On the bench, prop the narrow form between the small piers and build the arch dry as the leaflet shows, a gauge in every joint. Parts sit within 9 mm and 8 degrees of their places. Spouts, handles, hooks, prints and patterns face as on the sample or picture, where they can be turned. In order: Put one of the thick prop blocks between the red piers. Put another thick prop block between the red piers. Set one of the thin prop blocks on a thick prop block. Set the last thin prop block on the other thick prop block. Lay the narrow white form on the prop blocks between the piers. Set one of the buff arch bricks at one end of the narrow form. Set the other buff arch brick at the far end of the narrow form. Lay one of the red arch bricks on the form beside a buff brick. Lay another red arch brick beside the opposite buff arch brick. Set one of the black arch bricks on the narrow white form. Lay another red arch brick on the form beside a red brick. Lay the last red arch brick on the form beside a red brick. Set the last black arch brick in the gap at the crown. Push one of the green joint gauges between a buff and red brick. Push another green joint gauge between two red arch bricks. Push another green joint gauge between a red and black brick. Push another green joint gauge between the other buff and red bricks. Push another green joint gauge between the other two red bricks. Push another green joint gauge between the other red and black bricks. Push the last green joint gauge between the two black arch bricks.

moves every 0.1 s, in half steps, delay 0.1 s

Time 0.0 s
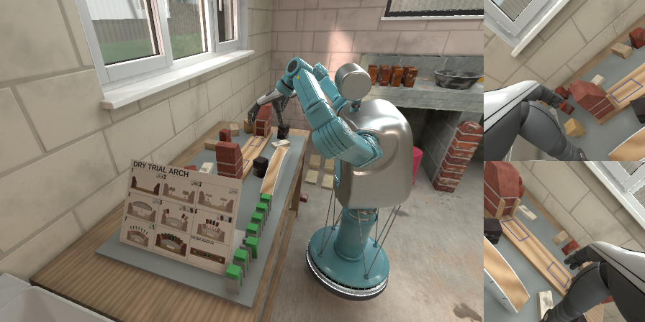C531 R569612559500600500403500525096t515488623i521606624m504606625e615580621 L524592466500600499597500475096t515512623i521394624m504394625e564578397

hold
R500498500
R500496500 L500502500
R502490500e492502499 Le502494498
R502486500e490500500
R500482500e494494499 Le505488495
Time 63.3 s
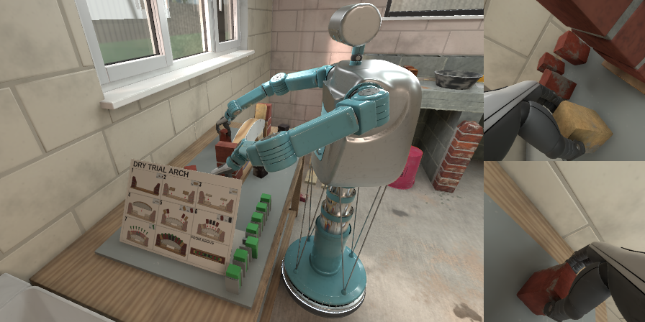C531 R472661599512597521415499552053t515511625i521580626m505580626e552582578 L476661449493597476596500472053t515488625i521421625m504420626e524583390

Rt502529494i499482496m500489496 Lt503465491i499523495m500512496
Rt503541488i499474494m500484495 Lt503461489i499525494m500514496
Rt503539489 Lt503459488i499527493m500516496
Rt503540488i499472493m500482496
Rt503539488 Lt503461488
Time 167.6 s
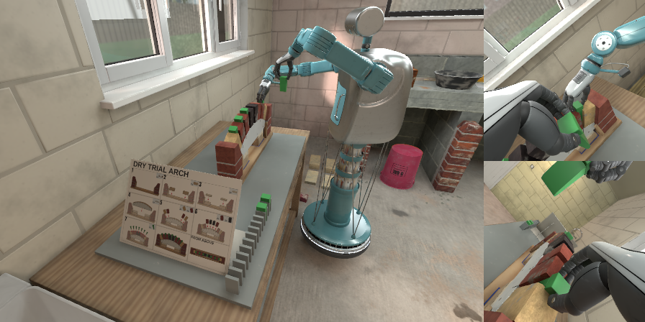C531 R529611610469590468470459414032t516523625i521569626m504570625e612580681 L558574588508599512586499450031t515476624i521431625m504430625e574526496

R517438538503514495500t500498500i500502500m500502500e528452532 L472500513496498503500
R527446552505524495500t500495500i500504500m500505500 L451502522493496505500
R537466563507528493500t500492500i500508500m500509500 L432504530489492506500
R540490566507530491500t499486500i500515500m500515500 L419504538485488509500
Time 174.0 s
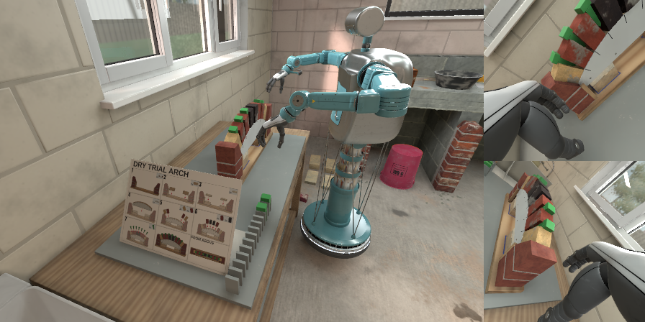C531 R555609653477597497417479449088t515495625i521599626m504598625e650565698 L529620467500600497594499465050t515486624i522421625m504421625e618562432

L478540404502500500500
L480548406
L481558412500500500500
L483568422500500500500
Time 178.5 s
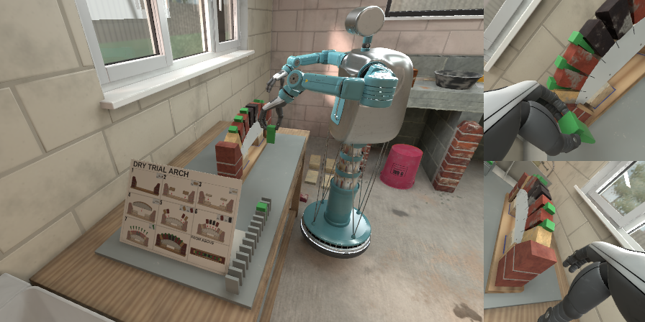C531 R555609653477597497417479449088t515495625i521599626m504598625e650565698 L532605497501600491594497466031t515477624i521432625m504431625e604554438

L501458601
L499458602
L495458600500500502500t502478494
L489458601
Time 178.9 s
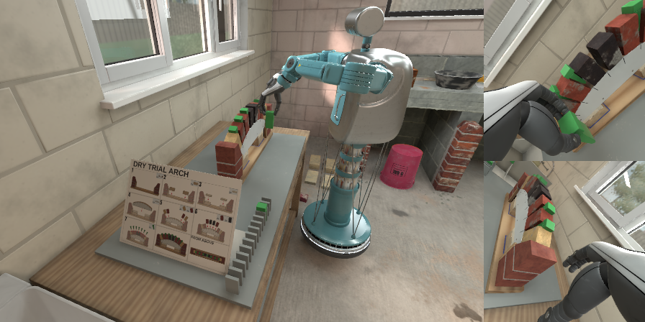C531 R555609653477597497417479449088t515495625i521599626m504598625e650565698 L532595518499599490594498466031t515477624i521432625m504431625e590546450

L485458602498502502500e442456579
L482458600e448454588
L480460599498500502500t502479494
L478460597
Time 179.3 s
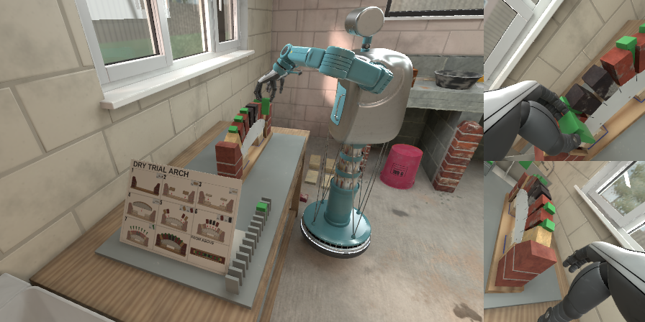C531 R555609653477597497416479449088t515495625i521599626m504598625e650565698 L528586540498599488594498466031t515477624i521432625m504431625e578537468

L474462598500500502500
L472464598498500502500
L470470600e479480603
L470478600e485486604
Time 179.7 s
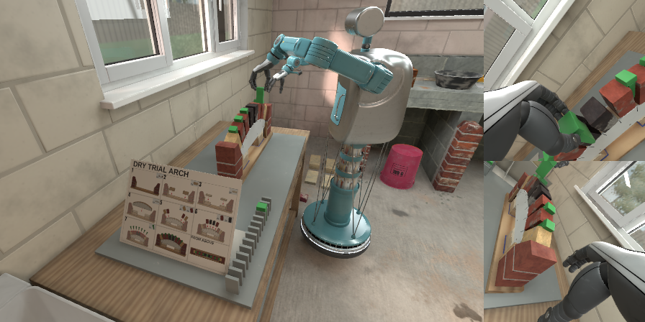C531 R555609653477597497416479449088t515495625i521599626m504598625e650565698 L522579561497599487594498466031t515477624i521432625m504431625e572532490

L473494590
L476514575501502504500
L481530546
L489536518500500502500
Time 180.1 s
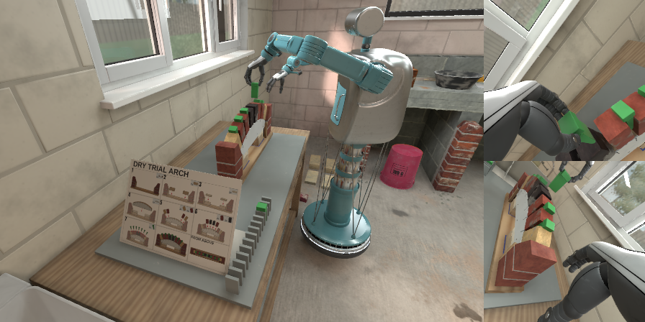C531 R555609653477597497417479449088t515495625i521599626m504598625e650565698 L518581577496599487594500465031t515477624i521432625m504431625e570534506

L496524503
hold
hold
hold
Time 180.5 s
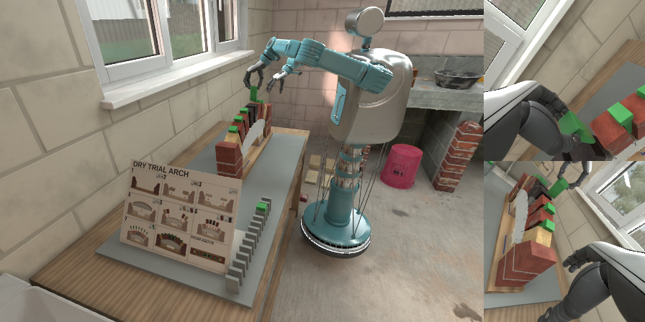C531 R555609653477597497417479449088t515495625i521599626m504598625e650565698 L517584578495599487594500466031t515477624i521432625m504431625e569536507

hold
hold
L500498498
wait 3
L498508498496500499500
L497518496493502497500
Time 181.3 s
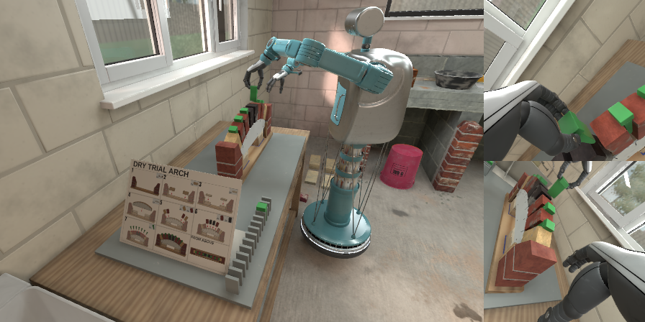C531 R555609653477597497417479449088t515495625i521599626m504598625e650565698 L517584577496599486594499466031t515477624i521432625m504431625e569536507

L497540494495502497500
L497558492e493522493
L496566490e491526493
L498562490e492524491
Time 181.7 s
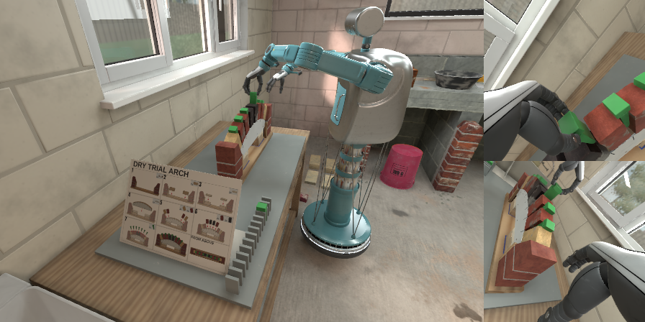C531 R555609653477597497417479449088t515495625i521599626m504598625e650565698 L516595576497599484594497465031t515477624i521432625m504431625e567541506

L499546494500500500500
L499530496t501484497i500510498m500505499
Lt500495499i500504499m500502499
Lt500501500i500499500m500499500
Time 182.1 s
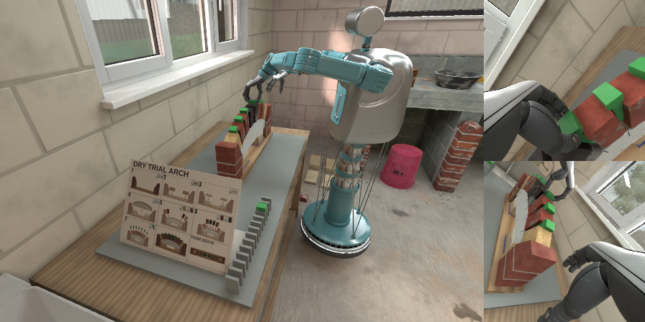C531 R555609653477597497417479449088t515495625i521599626m504598625e650565698 L516602575497599484594497465032t515477624i521431625m504430625e567544505

Lt500501500i500499500m500499500
L500498500t500502500i500498500m500498500
L500482502t500502500i500498500m500498500
L502464502t500505500i500494500m500494500
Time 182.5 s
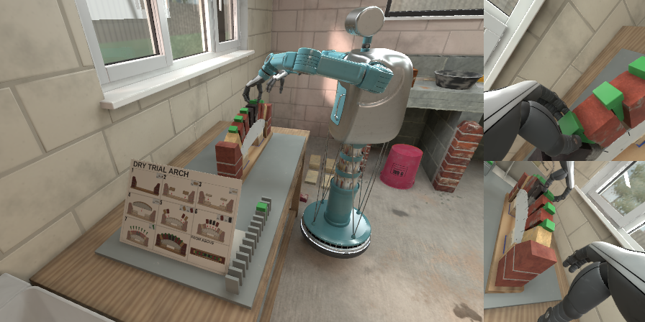C531 R555609653477597497417479449088t515495625i521599626m504598625e650565698 L516601575497599484594497465036t515480624i521429625m504428625e567543506

L507448493t500507500i500492500m500493500
L510444476t500505500m500494500
L517460444
L522484415e514480416
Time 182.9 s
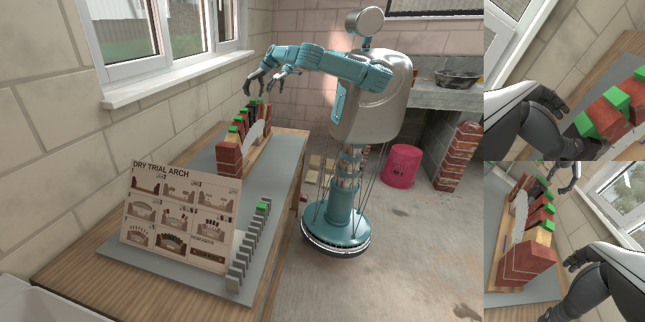C531 R555609653477597497417479449088t515495625i521599626m504598625e650565698 L518591569497599484594497465049t515485624i521421625m504421625e568538499

L526504400
L525518396
L525526398
L523530399498500498500e533516407
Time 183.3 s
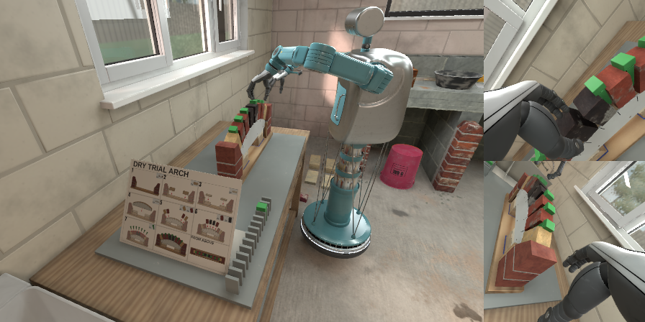C531 R555609653477597497417479449088t515495625i521599626m504598625e651565698 L524593547496599485594498465050t515485624i521421625m504421625e573539477

L521532399e540514412
L521534399
L519536399
L515534398
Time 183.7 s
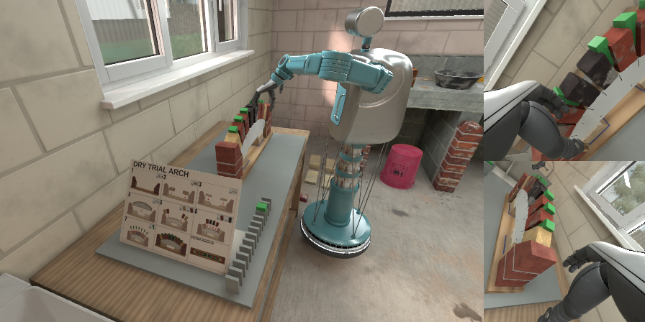C531 R555609653477597497417479449088t515495625i521599626m504598625e651565698 L528601526497599484594497465050t515485624i521421625m504421625e583544458

L511534397
L507536397
L505536398e565528442
L503534398498498500500
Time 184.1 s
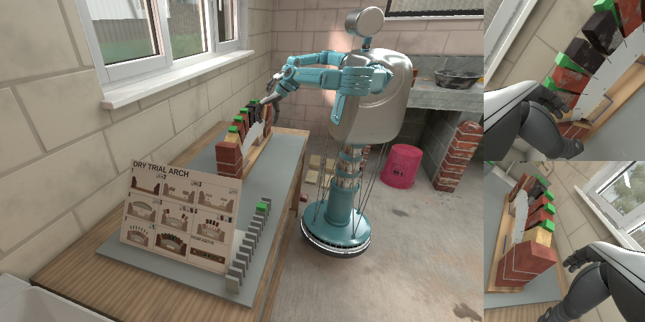C531 R555609653477597497417479449088t515495625i521599626m504598625e651565698 L530608503497599484594497465050t515485624i521421625m504421625e596552443

L499534397
L494536395
L491536396
L487534399
